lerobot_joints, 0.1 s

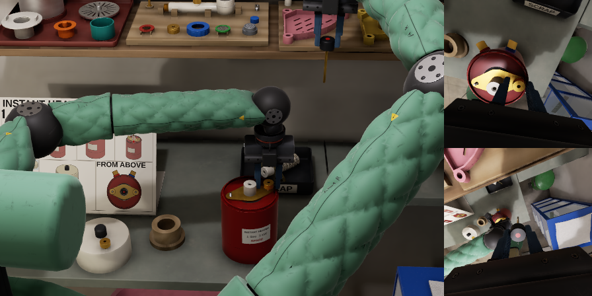R joints -44 143 51 73 -55 94 -155, 879 -375 526, 0 1 -100, 0 -100 -1, 30. L joints 94 0 -92 73 -87 89 -99, 804 -263 190, 0 1 -100, 14 -99 -1, 34. Torso joints 632. Camera -481 -396 1182, 81 15 -57, 17 -98 -2
{"right_j1.pos": -44.0, "right_j2.pos": 142.7, "right_j3.pos": 51.1, "right_j4.pos": 72.9, "right_j5.pos": -54.9, "right_j6.pos": 93.8, "right_j7.pos": -155.5, "right_grip.pos": 28, "left_j1.pos": 93.7, "left_j2.pos": 0.2, "left_j3.pos": -92.3, "left_j4.pos": 73.5, "left_j5.pos": -86.7, "left_j6.pos": 88.8, "left_j7.pos": -98.8, "left_grip.pos": 31, "t1.pos": 632.0}

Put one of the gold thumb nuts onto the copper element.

{"right_j1.pos": -44.1, "right_j2.pos": 142.7, "right_j3.pos": 51.1, "right_j4.pos": 72.8, "right_j5.pos": -54.8, "right_j6.pos": 93.8, "right_j7.pos": -155.5, "right_grip.pos": 0, "left_j1.pos": 93.9, "left_j2.pos": 0.1, "left_j3.pos": -92.7, "left_j4.pos": 73.2, "left_j5.pos": -86.2, "left_j6.pos": 88.7, "left_j7.pos": -71.5, "left_grip.pos": 31, "t1.pos": 632.0}
